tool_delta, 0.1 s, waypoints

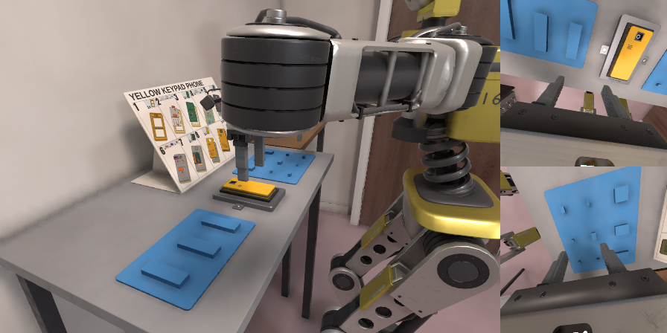R 115 260 855, 0 100 0, -91 0 42, 61. L -2 230 536, 0 100 0, 42 0 91, 70. Base. Camera 362, -1 39 92, 100 2 0

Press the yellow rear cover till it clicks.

done
